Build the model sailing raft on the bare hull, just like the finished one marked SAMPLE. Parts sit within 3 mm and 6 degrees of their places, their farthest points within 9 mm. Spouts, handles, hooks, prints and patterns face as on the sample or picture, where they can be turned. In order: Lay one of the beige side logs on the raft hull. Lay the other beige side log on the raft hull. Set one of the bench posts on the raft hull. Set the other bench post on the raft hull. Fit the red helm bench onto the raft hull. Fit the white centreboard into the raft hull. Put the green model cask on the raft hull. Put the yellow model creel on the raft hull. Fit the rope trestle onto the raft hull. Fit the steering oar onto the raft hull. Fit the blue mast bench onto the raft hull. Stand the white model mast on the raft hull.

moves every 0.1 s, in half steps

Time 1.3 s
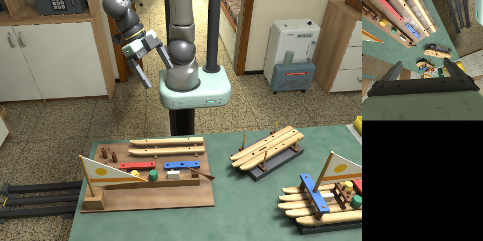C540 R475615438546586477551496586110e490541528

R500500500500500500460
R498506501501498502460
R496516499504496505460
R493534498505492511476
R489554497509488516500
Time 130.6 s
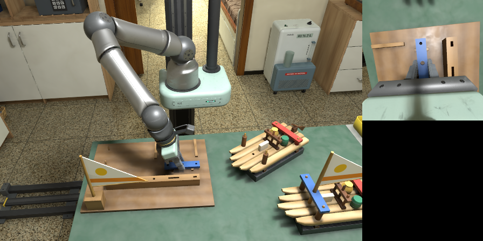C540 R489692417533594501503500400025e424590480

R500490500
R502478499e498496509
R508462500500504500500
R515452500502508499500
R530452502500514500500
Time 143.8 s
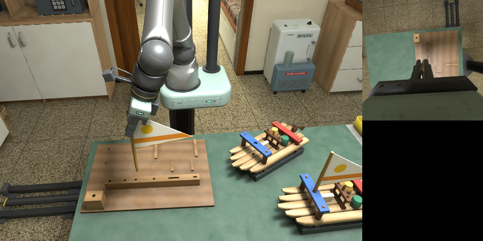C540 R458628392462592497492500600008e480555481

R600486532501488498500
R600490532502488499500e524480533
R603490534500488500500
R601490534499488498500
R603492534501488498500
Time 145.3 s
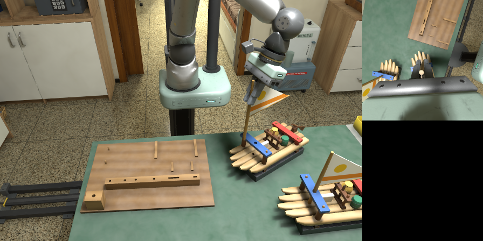C540 R539626418466593485460500592008e502549493

R554504516501494498500
R532504512501496498500
R512502505500498500500
hold
R500500500
hold
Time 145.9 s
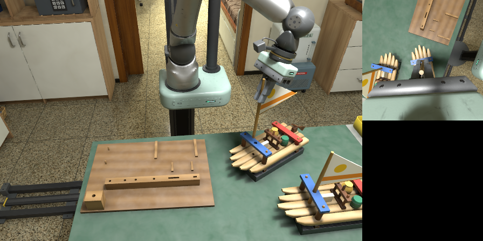C540 R547626421467593485457500590008e504549492

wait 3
R501500498
R503504497
R503506495
R505506495
R504506493
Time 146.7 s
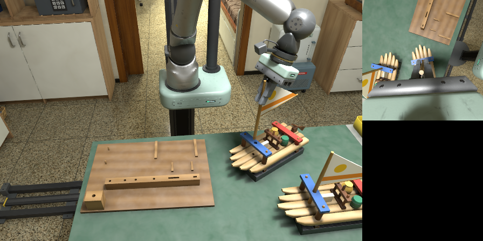C540 R548627420467593485457500590008e505550491

R504508493
R503508495
R503508497
R501510498
R499510498
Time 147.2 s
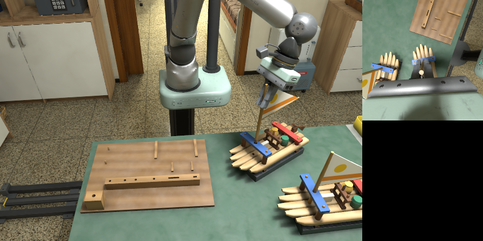C540 R549630419467593485457500590008e506551489

R500510500
R500510500
R500510500
R500510500
R500512500
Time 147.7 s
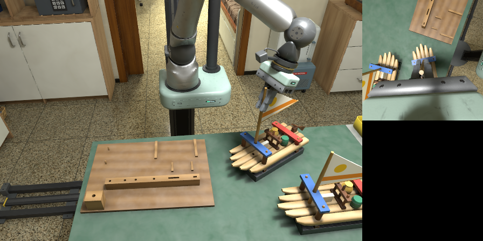C540 R549632419467593484457500590008e506552488

R500512500
R500510500
R501510502
hold
R500502500
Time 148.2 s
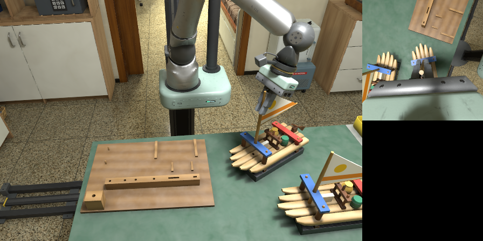C540 R549635419467593485457500590008e506552488

hold
hold
R500508500
R500518500500498500500
R502526499
R500528500
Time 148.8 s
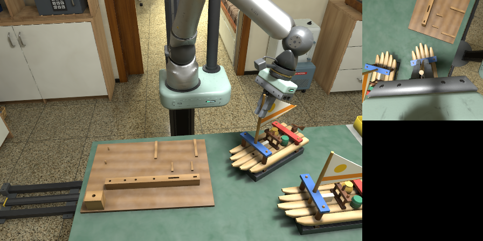C540 R549639419467593484456500590008e507553487

R500526500
R500522500
R500518500
R500516500
R500514500
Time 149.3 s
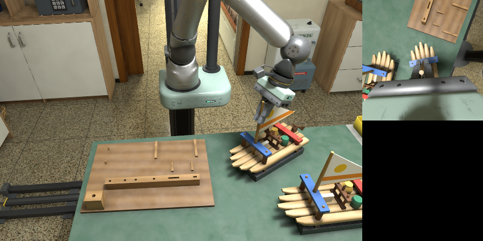C540 R549645419467593484456500590008e508554485

R500514500500498500500
R500516500
R500518500
R500518500
R500516500
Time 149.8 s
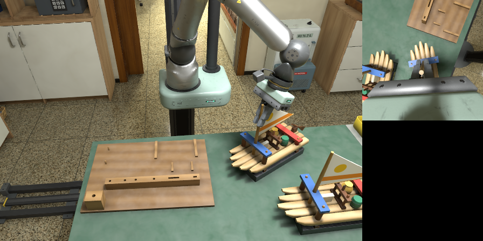C540 R549647419467593484455500589008e508554484

hold
hold
R498508499
R498502499501500498511
R498500501
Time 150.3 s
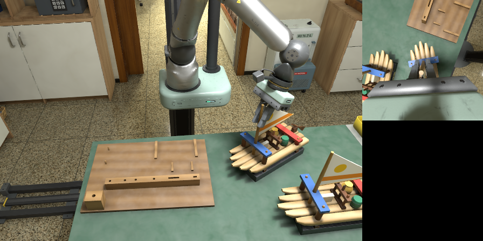C540 R549647419468593484455500589019e508554484

R500500500
hold
R499496498
R500486500
R500474500
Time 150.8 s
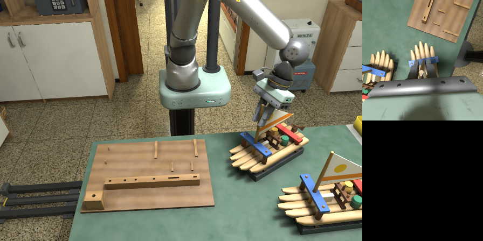C540 R549645419468593484455500589019e508554485

R500450500e489492511
R500428500
R498418501
R497418505
R489430520
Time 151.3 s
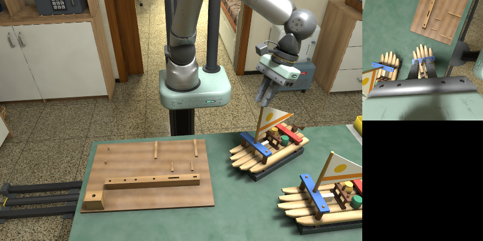C540 R548627419468593484455500589019e505550490

R479446537
R469462554
R465476562
R472486549
R483492530501502502540
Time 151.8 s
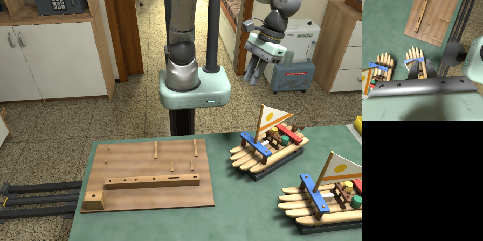C540 R541617433468593484455500589019e500544507

R493498512501502502540
R497500505500500500540
hold
hold
hold
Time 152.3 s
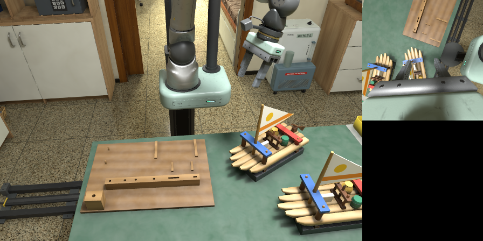C540 R540617434468593484456500590061e500544509

hold
hold
hold
hold
hold
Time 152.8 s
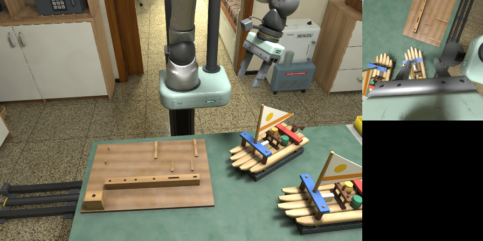C540 R540617434467593484456500590061e500544509

done
